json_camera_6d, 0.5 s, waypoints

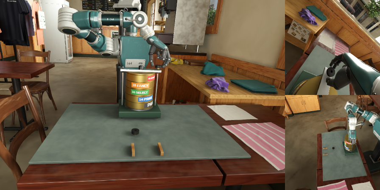R 76 -151 896, -8 95 32, 100 8 0, 37, tips 15 21 124, 24 73 125, 6 73 125, -10 41 64, -22 40 57. Base. Camera 412, 6 -94 -33
{"arm": {"position": [0.076, -0.151, 0.896], "rotation": [0.021, -0.317, 0.948, 0.997, 0.080, 0.005], "gripper": 0.037, "thumb": [0.015, 0.021, 0.124], "index": [0.024, 0.073, 0.125], "middle": [0.006, 0.073, 0.125], "ring": [-0.010, 0.041, 0.064], "little": [-0.022, 0.040, 0.057]}, "base": [0.000, 0.000, 0.000]}

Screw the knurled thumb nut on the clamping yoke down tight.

{"arm": {"position": [0.078, -0.152, 0.896], "rotation": [-0.826, -0.225, 0.518, 0.561, -0.224, 0.797], "gripper": 0.037, "thumb": [0.015, 0.021, 0.124], "index": [0.024, 0.073, 0.125], "middle": [0.006, 0.073, 0.125], "ring": [-0.010, 0.041, 0.065], "little": [-0.022, 0.040, 0.058]}, "base": [0.000, 0.000, 0.000]}
